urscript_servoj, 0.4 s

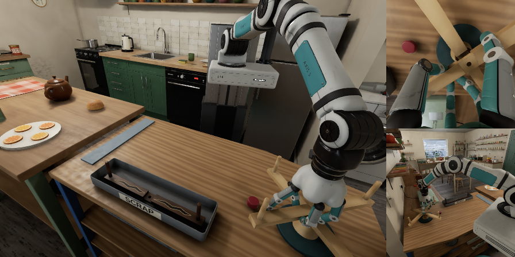R joints -15 63 62 3 55 -8, 720 194 100, -2 4 -100, 93 37 0, 26, tips 0 -24 145, 89 -29 145, 12 16 145, -11 15 144, -89 -29 145. Torso joints 822. Camera 1040 -64 510, -85 -10 -52, -15 99 4
servoj([-0.2670, 1.1052, 1.0756, 0.0586, 0.9673, -0.1444])
rq_move(214)
set_thumb([0.000, -0.024, 0.145])
set_index([0.089, -0.029, 0.145])
set_middle([0.012, 0.016, 0.145])
set_ring([-0.011, 0.015, 0.144])
set_little([-0.089, -0.029, 0.145])
set_torso([0.822])

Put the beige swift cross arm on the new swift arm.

servoj([-0.2579, 1.1346, 1.0495, 0.0911, 0.9668, -0.1809])
rq_move(238)
set_thumb([0.000, 0.005, 0.127])
set_middle([0.016, -0.007, 0.134])
set_ring([-0.018, -0.008, 0.134])
set_little([-0.089, -0.029, 0.146])
